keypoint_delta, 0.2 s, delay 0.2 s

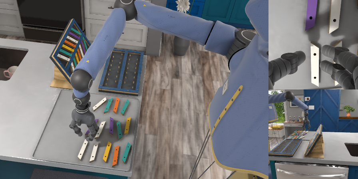R -170 1155 916, 1 100 1, 96 0 -29, 26, tips 0 -25 176, 15 23 178, -15 24 178. Base. Camera 2149, 4 67 74, 100 -6 0

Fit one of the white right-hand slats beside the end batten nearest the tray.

R490513455503500495496500504i500500500m500501500 B500500500
